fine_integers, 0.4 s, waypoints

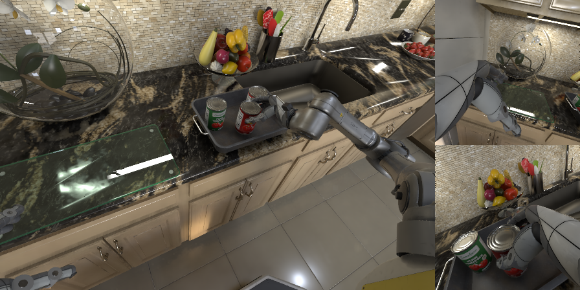R 451 -565 105, 80 3 -59, 10 -99 8, 68, tips 12 9 134, 25 93 135, 6 94 135, -11 90 132. L 672 37 258, -8 -75 -65, -95 26 -18, 104, tips 9 10 133, 25 -112 135, 6 -113 135, -11 -113 131. Camera 431 53 619, 12 -63 -77, -94 -31 11
45116,-56537,10456,27763,1904,14041,6792,1178,922,13426,2478,9301,13539,644,9367,13500,-1144,9025,13160,67180,3672,25797,14032,-19972,8417,10370,877,987,13311,2492,-11248,13484,649,-11251,13532,-1138,-11322,13129

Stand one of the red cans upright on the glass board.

46682,-53397,18055,27881,2687,14088,5292,1377,4715,12723,2375,6902,13238,650,8183,13397,-1126,8585,13141,67143,3727,25822,14022,-19972,8442,10370,878,987,13311,2493,-11248,13484,649,-11251,13532,-1138,-11322,13129
